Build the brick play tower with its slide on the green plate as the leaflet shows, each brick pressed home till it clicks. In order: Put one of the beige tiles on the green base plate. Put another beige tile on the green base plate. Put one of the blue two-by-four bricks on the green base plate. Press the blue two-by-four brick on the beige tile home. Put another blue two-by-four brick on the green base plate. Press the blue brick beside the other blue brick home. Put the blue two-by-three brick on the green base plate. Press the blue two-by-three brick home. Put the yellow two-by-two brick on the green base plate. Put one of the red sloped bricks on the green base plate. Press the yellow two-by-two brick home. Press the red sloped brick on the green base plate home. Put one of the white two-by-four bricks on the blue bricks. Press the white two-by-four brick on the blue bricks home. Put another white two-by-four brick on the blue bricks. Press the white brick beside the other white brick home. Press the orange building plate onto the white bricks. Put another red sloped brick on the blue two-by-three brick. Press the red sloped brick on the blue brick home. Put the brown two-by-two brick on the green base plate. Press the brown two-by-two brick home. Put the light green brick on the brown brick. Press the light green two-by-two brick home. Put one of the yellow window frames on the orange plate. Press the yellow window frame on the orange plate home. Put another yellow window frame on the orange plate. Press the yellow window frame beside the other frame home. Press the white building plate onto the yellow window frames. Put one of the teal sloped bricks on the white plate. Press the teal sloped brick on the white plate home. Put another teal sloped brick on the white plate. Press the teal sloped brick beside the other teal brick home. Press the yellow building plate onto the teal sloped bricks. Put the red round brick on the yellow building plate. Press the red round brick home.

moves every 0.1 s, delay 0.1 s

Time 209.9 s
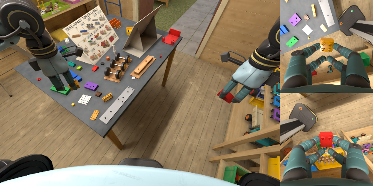C556 R577583306505600494575500567027t518478631i519521631m481512628r481488629e623540250 L433583315493600495556500417027t518522631i519479631m481491628r481509628e378546270 E504556

Rt500510497i499484495m500495498r500505498 Lt500492498 B467529479
Ri499485495 Li500513496m500501500r500499500 B470526480
Rt500509498i499486496m500499500r500501500 Lt500491497m500502499r500498499 B473523482
Rt500508498i499487496m500501501r500499500 B477520485
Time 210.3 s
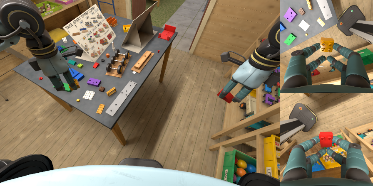C556 R577583306505600494575500567026t518478631i519521631m481507627r481492627e624540251 L433584316493600495556500417027t518522631i519479631m481491628r481509628e379546270 E504556

Rt500507498i499488496m500502501r500498501 Lt500491498 B481516488
Ri499489497m500503501r500497501 Li500514496 B484513490
Rt500506499i499490497m500503501r500497501 B488509493
Ri499490497m500503501r500497501 B493506495
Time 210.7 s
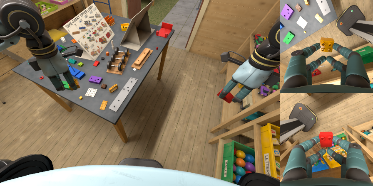C556 R577583306505600494575500567027t518478631i519521631m481509628r481490628e624540253 L433584315493600495556500417027t518522631i519479631m481492627r481508627e379546271 E504556

Ri499490497 Lt500493498i500513496m500499501r500501501 B497503498
Ri499490497 Li500512496m500498501r500503501 B499502499
Rt500506498i499491497 Lt500494498i500511496m500497501 B501504500
Ri499491497m500501500r500499500 Li500510497r500503501 B502507500
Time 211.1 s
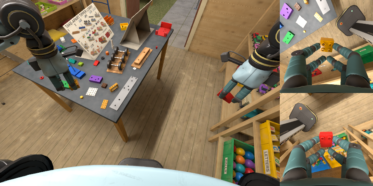C556 R577583306505600494575500567027t518478632i519521631m481512629r481488629e624540253 L433584315493600495556500417027t518522631i519479631m481491628r481509628e379546271 E504556

Ri499491497 B502511499
Ri499489497m500499500r500501500 Lt500491498i500513496m500502500r500498500 B502514498
Rt500508498i499486496m500496499r500504499 Lt500489497i500517494m500506498r500494498 B503518498
Rt500509498i499484495m500494498r500506498 B504521498
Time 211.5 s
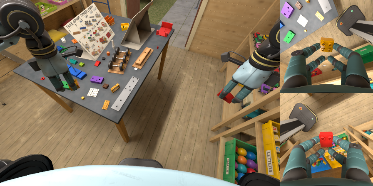C556 R577583306505600494575500567027t518478631i519521631m481512629r481488629e623540253 L433583315493600495556500417027t518522631i519479631m481490628r481510628e378546271 E504556

Ri499485495m500496498r500504498 Lt500490497i500516494m500503498r500497498 B505524497
Rt500508498i499487496m500499500r500501500 Lt500492498i500514496m500499500r500501500 B505527497
Rt500507498i499489497m500503501r500497501 Li500512496m500497501r500502501 B506530497
Rt500506498i499490497m500505501r500496501 Lt500493498r500502501 B506533497
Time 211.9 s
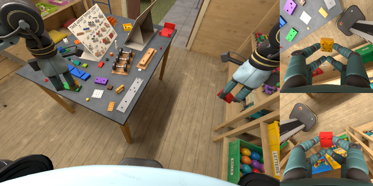C556 R577583306505600494575500567026t518478631i519521631m481508627r481492628e622540253 L433583315492600495556500417027t518522631i519479631m481493627r481508627e377546271 E504556

Rt500505499i499492498m500505502r500495502 B507537496
Ri499492498 B507540496
Rt500507498i499489496m500499500r500501500 B508542495
Ri499488496m500497499 Lt500492498 B508544495
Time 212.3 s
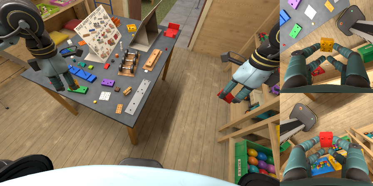C556 R577583306505600494575500567027t518478631i519521631m481513629r481487629e622540253 L433583315493600495556500417027t518522631i519479631m481491628r481509628e377546271 E504556

Ri499489496m500498499 B509547495
Rr500501499 B510550495
Ri499489497 B510553494
Ri499489497r500499500 B510555494
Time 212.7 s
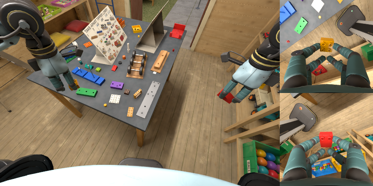C556 R577583306505600494575500567027t518478631i519521631m481510628r481490628e621540253 L433583315492600495556500417027t518522631i519479631m481491628r481509628e376546272 E504556

Ri499488497r500499500 B511557494
Ri499488496m500499500r500501500 B511559494
Rt500507498i499487496 B511561494
Ri499487496 B512562493
